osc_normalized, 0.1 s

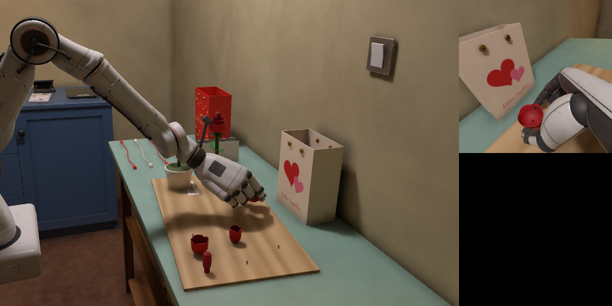R 772 -95 60, 66 23 -71, 32 -95 0, 28, tips 22 32 176, 21 100 178, 9 61 94, -14 58 83, -30 58 75. Camera 193 -1156 611, 40 85 -33, 91 -42 4

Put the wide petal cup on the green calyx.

[-0.043, 0.039, 0.099, 0.001, -0.001, -0.015, 0.81, 0.000, 0.000, 0.000, 0.000, 0.000, 0.000, 0.000, 0.000, 0.000, 0.000, 0.000, 0.000, -0.001, 0.004, -0.007]
